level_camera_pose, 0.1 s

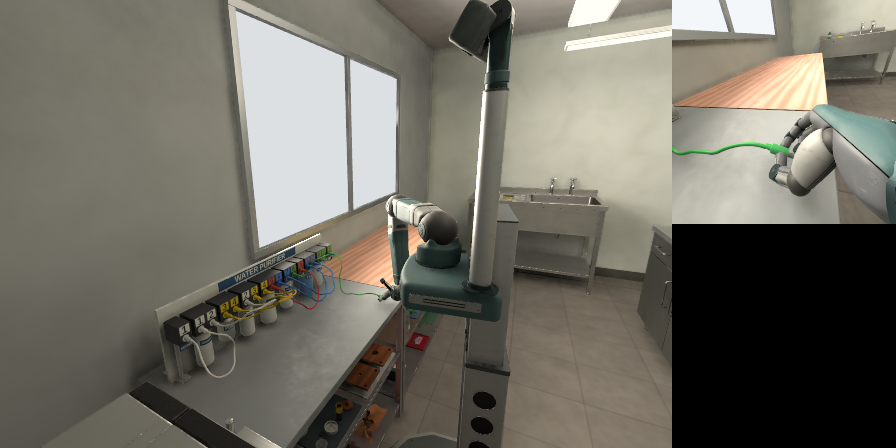R 192 741 1405, -61 67 42, 57 0 82, 1, tips 18 33 106, 19 56 108, 6 43 71. Base. Camera 768, -1 25 97, 100 4 0
R548685601439567542557500582001t500500500i500500500m500500500 B500500500

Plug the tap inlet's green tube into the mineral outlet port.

R537685593435567535547500588000t502520488i505479485m500500498
